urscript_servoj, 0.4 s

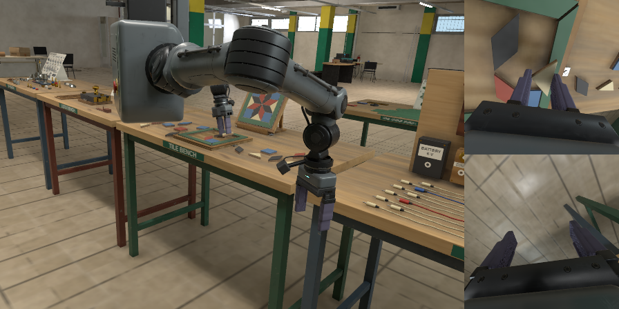R joints -24 100 8 122 -71 0 125, 332 -450 55, 0 0 -100, 0 100 0, 94. L joints 106 80 -119 107 -66 9 -39, 422 420 56, 10 -24 -97, 39 -88 26, 35. Torso joints 404. Base. Camera -165 -1126 460, 36 88 -30, 93 -36 5
servoj([-0.4224, 1.7527, 0.1440, 2.1293, -1.2427, -0.0070, 2.1800]) # right
rq_move(0) # right
servoj([1.8578, 1.3945, -2.0702, 1.8734, -1.1460, 0.1539, -0.6725]) # left
rq_move(159) # left
set_torso([0.404])
set_base([0.000, 0.000, 0.0000])

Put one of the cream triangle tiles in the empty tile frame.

servoj([-0.4269, 1.7531, 0.1440, 2.1286, -1.2388, -0.0089, 2.1794]) # right
servoj([1.8935, 1.2552, -2.1256, 1.8997, -1.2648, 0.0357, -0.5256]) # left
rq_move(185) # left
set_torso([0.405])
set_base([0.000, 0.000, 0.0003])
